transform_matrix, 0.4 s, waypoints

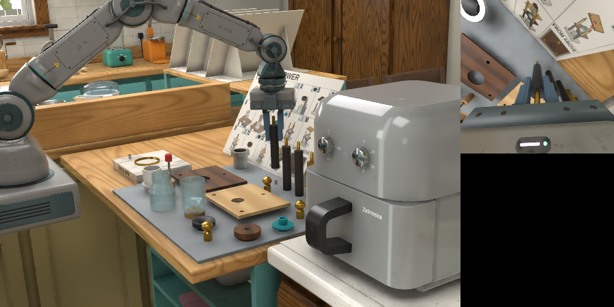R 669 -194 1031, 1 -1 -100, 77 -64 1, 21. Base. Camera -154 -1482 1422, 46 85 -27, 87 -48 -5
matrix: 0.640 0.768 0.006 0.669 0.768 -0.640 -0.009 -0.194 -0.003 0.010 -1.000 1.031; gripper: 0.021
base: 0.000 0.000 0.000

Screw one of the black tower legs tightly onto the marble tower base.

matrix: 0.567 0.824 0.007 0.653 0.824 -0.567 -0.009 -0.166 -0.003 0.011 -1.000 1.072; gripper: 0.000
